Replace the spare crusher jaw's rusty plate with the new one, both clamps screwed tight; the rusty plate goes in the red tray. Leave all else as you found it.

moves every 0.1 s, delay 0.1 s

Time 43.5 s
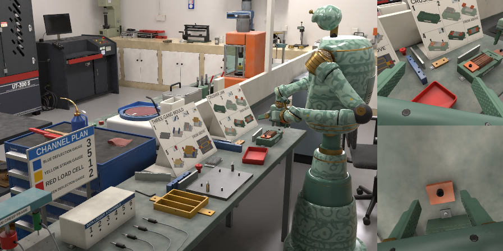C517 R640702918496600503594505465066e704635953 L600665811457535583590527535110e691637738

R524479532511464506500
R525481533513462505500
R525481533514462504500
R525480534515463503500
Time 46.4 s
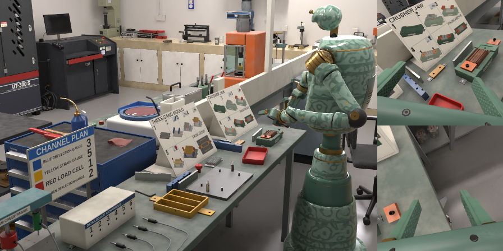C517 R663684948468590529567500574066e739605964 L603666824469531590582556509110e684644742

L510500532496520527500
L512500534496522530500
L514499536497523533500
L516498537498525536500
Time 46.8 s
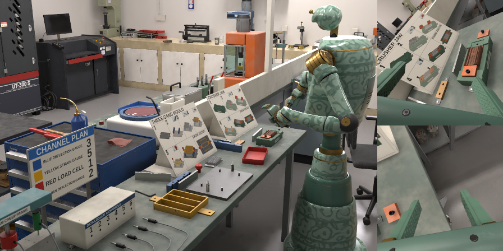C517 R663684948468590529567500574066e739606964 L608666838485527595551585484110e675652747

L518498537499526539500
L520498536500528542500
L522499534502529544500e470515518
R500500500 L523499533504530547500e470513520
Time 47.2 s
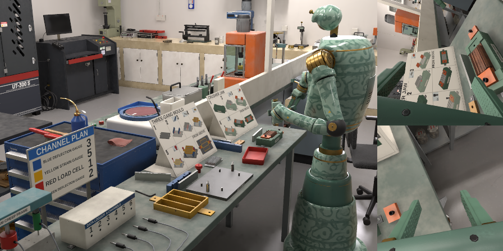C517 R663684948468590529567500574066e739606964 L616666855509526596484596476110e663659754

L524500531506532548500
L525502528508533550500
L524504523510534550500
L524506520512536551500
